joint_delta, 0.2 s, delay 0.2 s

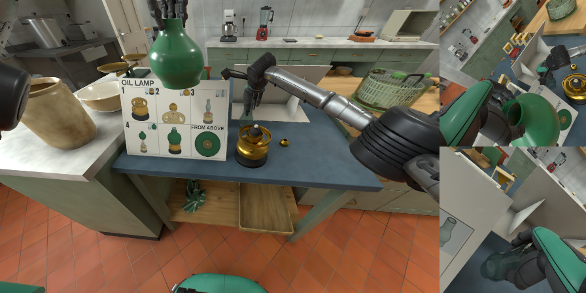R joints 91 13 -76 56 -128 70 -134, 708 -55 136, 1 0 -100, 100 -3 1, 31, tips 16 24 124, 22 69 125, 4 72 125, -12 65 122, -28 67 109. L joints 107 31 -47 74 74 -102 12, 569 159 432, 0 -1 -100, -89 45 0, 47, tips 16 -18 124, 20 -79 125, 5 -81 126, -13 -72 122, -27 -75 109. Torso joints 243. Base. Head 5 37. Camera 142 8 459, 72 7 -70, 9 -100 -1

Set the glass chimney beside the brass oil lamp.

R492500495497496490503503t500499500i500501500m500501500r500502500l500502500 L502498499497499500499485t503460486i499525494m501517496r501501500l500500500 B500500500
